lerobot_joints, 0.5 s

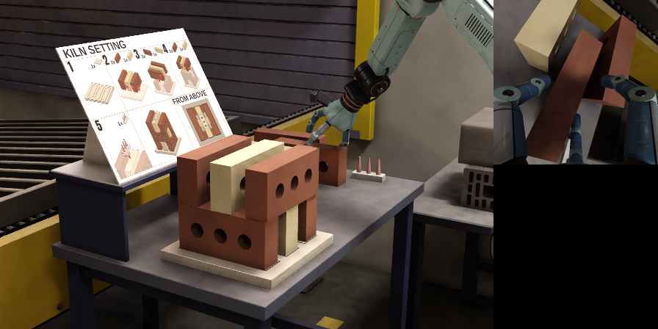R joints 20 35 100 97 17 -23, 612 -169 105, 63 3 -78, 5 -100 0, 86, tips 0 -51 147, 44 25 146, -44 26 146. Torso joints 198. Base. Camera -407 1524 633, 57 -77 -29, -80 -60 0
{"j1.pos": 20.0, "j2.pos": 35.2, "j3.pos": 99.7, "j4.pos": 96.9, "j5.pos": 17.2, "j6.pos": -23.0, "grip.pos": 60, "thumb_x.pos": 0.0, "thumb_y.pos": -51.2, "thumb_z.pos": 146.6, "index_x.pos": 43.7, "index_y.pos": 25.5, "index_z.pos": 146.2, "middle_x.pos": -43.7, "middle_y.pos": 25.5, "middle_z.pos": 146.4, "t1.pos": 198.1, "forward.pos": 0.0, "left.pos": 0.0, "turn_left.pos": 0.0}

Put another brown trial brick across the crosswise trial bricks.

{"j1.pos": 19.4, "j2.pos": 39.4, "j3.pos": 97.3, "j4.pos": 104.7, "j5.pos": 17.4, "j6.pos": -30.5, "grip.pos": 60, "thumb_x.pos": 0.0, "thumb_y.pos": -51.3, "thumb_z.pos": 146.2, "index_x.pos": 43.5, "index_y.pos": 26.0, "index_z.pos": 146.7, "middle_x.pos": -43.6, "middle_y.pos": 25.4, "middle_z.pos": 146.5, "t1.pos": 198.1, "forward.pos": -0.1, "left.pos": 0.0, "turn_left.pos": 0.0}
